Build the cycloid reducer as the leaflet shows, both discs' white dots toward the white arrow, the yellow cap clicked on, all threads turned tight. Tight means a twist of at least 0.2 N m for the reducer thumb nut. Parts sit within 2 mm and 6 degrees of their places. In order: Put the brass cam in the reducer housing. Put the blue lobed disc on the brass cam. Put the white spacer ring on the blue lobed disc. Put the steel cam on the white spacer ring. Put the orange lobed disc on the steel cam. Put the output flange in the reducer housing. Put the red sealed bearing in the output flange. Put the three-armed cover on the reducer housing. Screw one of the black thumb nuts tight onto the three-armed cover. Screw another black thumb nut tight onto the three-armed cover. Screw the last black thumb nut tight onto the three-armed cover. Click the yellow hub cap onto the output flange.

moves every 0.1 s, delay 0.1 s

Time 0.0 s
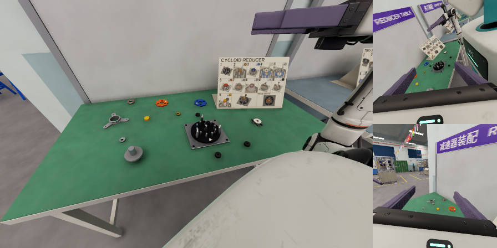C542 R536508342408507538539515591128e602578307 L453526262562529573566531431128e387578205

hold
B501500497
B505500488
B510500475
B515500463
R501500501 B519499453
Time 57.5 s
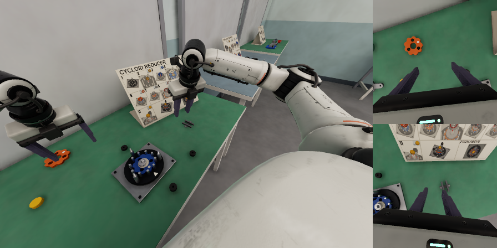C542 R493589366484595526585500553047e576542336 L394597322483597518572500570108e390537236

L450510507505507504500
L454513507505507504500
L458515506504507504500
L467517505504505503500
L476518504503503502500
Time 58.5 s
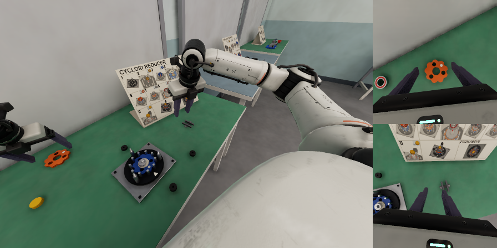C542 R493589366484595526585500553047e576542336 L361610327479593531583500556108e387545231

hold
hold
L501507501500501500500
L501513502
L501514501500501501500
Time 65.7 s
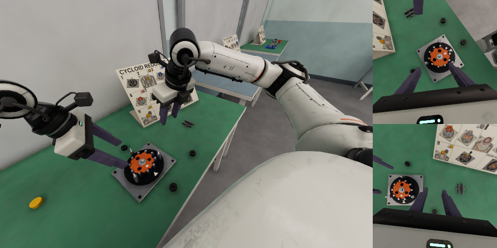C542 R479580342475594523566499575047e567539338 L441591312533592523557500418089e387542230

R473498453500483502500e475497504 L445495493500474499497
R473499453500483502500e473497503 L445496493500475500500
R473500452500483502500e469498502 L445498493501475500497
R472501451500483502500e464500500 L444500493501474500500
R472501451500482502500e463498498 L444500492501474500496
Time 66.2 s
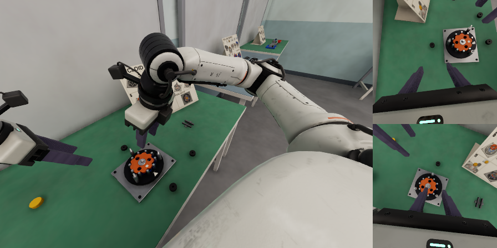C542 R464579316466593515538499592047e551538340 L411589308519591537589500454078e379541212

R473502452500482502500e462501496 L444501491501474500500
R474502452500483502500e462501494 L444502491501474500497
R473503451499483502500 L444504491501474500500
R473504452499483502500 L444505491501474501500
R474504452499483503500 L444505491501474501500
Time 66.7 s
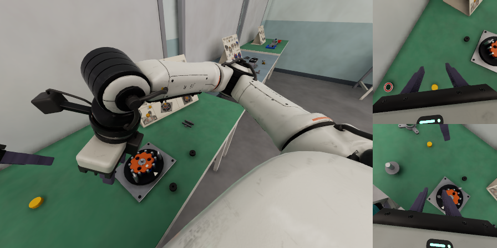C542 R450580289460592503506499600047e529537337 L380589304499590544600500503071e376540200

R474505452500483503500 L444506490501474501500
R474507452499483502500 L444508490501474501500e499497498
R474508451499483502500 L444510490501475501500
R475509452499483503500 L445511490501475501500
R475510453499483503500 L447514489501474501500
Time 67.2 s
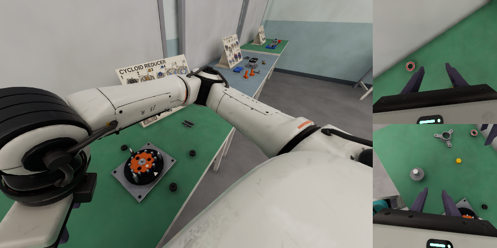C542 R435584262458590489474500596047e508540328 L349593298478589539587500550071e376540198

R476512455499484502500 L450517490501475501500
R479515459499485502500 L455519491500478501500
R483517467499489502500 L465521493500484501500
R487517477499493501500 L476522495500489502500
R492514487 L487518497
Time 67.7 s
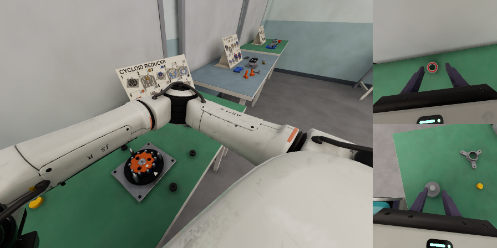C542 R424591239461589477448499585047e493544315 L323603293463589527559500581071e377543205

R497510495 L495512499500498501500
R499506499499500501500 L499506500
R500504500 L500503501
hold
L501501500
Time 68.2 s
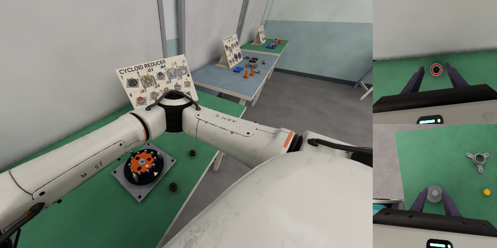C542 R421596235461588474445500584047e492547313 L320609292460588525554500584071e378546206

R500500500
L500500500
hold
hold
R499505501
R498511501
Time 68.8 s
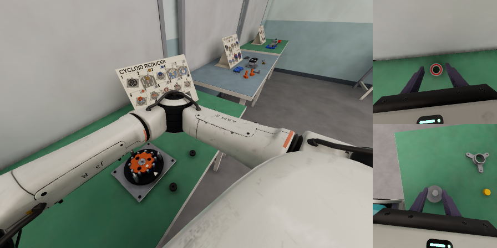C542 R421596235461588474445500584047e492547313 L320609292460588525554500584071e378546206

R498515501
R499516501
R499515501
R500513500
R500510500
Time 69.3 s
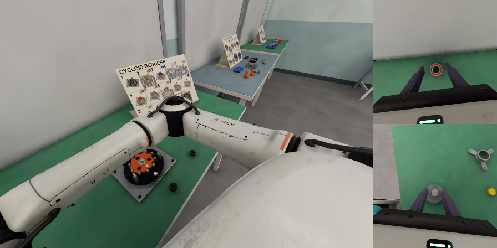C542 R420604236461588474445500584047e492551313 L320609292460588525554500584071e378546206

R500507500
hold
R500501500
R500500500500500500466
hold
hold
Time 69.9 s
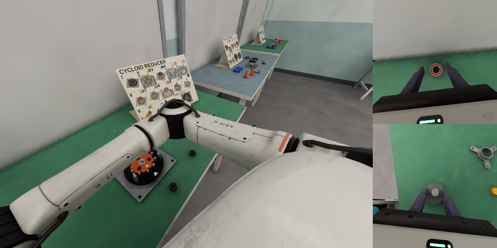C542 R420607236461588474445500584047e493553313 L320609292460588525554500584071e378546206

hold
hold
hold
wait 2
R500490501
R501480503
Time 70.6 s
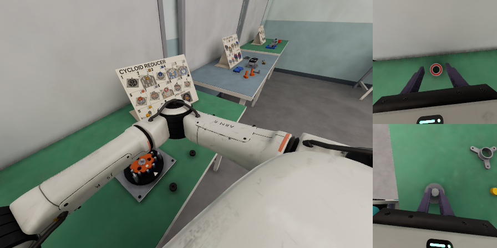C542 R420607236461588474445500584024e493553313 L320609292460588525554500584071e378546206

R505474510500501500500 L500500500
R509472518
R514473529500502500500
R517476538500503500500
R520480543
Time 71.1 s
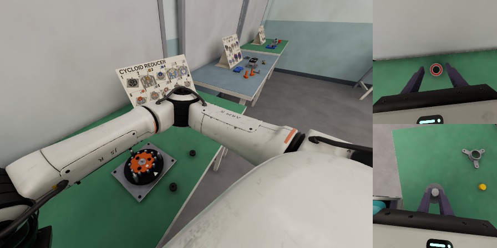C542 R424594244460588475447500585024e497547319 L320609292460588525554500584071e378546206

R521484545500502499500
R522488547500503499500
R522490547500503500500
R522492548500503500500
R522495548
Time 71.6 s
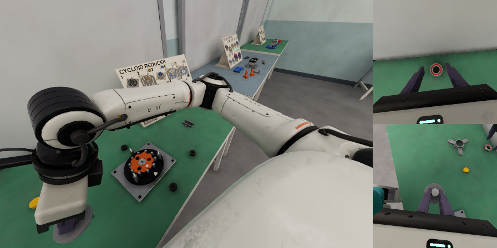C542 R436586268459588477451500587024e518544333 L320609292460588525554500584071e378546206

R522497548501502499500
R523499548501503499500
R523501547500503500500
R522503547500503500500
R520505543500503500500
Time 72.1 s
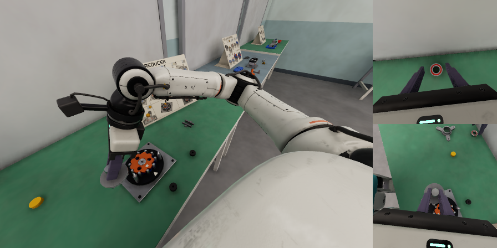C542 R448584295458588479455500590024e542546339 L320609292460588525554500584071e378546206

R517508538
R513512529
R510514520500501499500
R505513510
R501511504501501500500
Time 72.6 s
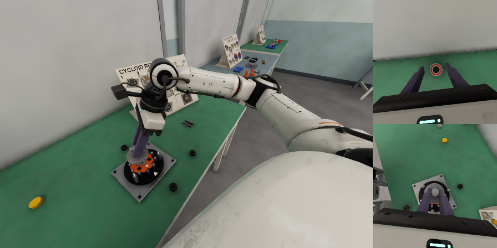C542 R457590313458588480458500591024e557549339 L320609292460588525554500584071e378546206

R500507501
R500503499
R500501499
hold
hold
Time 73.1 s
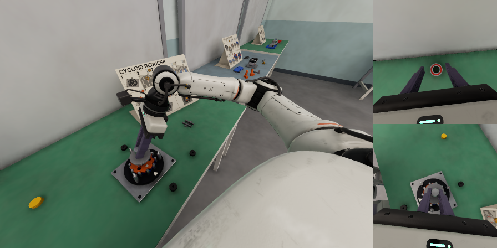C542 R457593314458589481459500591024e558551339 L320609292460588525554500584071e378546206

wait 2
R500500500
R500503500
R500505500
R500505500
R500504500
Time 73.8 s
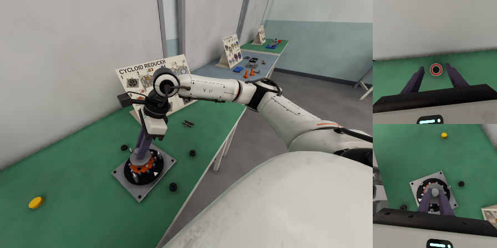C542 R457595314458589481459500591024e558552339 L320609292460588525554500584071e378546206

R501504500
R501505500
R500505500
R500504500
R500504500
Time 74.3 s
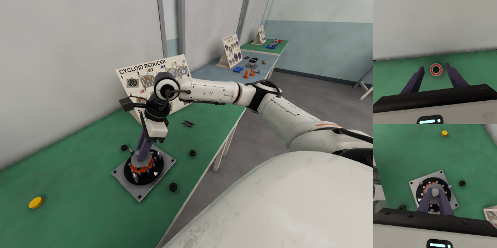C542 R457598314458589481459500591024e558553339 L320609292460588525554500584071e378546206

R500504500
R500504500
R500504500e502498500
R500504500
R500503500
